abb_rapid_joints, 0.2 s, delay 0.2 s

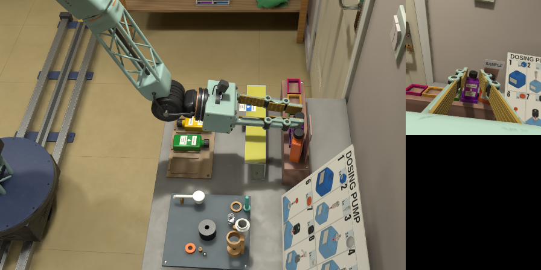R joints 11 66 90 -14 -57 5, 1192 -160 190, 99 1 -17, 1 -100 0, 38. Torso joints 166. Camera 1080 -990 1204, -10 60 -80, 99 8 -6
MoveAbsJ [11.1,66.1,89.8,-13.8,-56.7,5.5], vmax, fine, tool0;
g_MoveTo 37.8;
Set_torso [166.4];

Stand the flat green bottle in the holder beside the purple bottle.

MoveAbsJ [10.7,59.8,96.9,-12.4,-48.0,4.4], vmax, fine, tool0;
